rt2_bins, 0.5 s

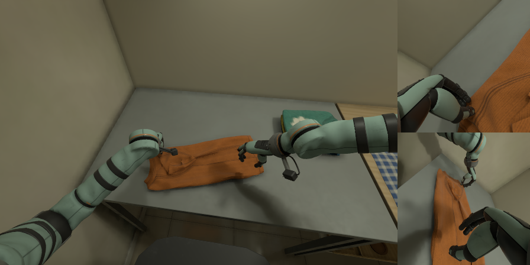R 419 -106 93, 0 0 -100, 42 91 0, 32, tips 13 17 104, 18 62 105, 4 62 105. L 468 214 25, 0 0 -100, -97 -25 0, 8, tips 13 -29 104, 17 -50 105, 3 -50 106. Base. Head 8 46. Camera 120 11 596, 62 10 -78, 14 -99 -1

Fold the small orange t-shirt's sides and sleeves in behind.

0 128 128 128 128 128 128 152 128 128 128 128 128 128 128 128 128 128 129 120 128 128 128 227 128 128 128 128 128 128 128 128 128 128 128 128 128 128
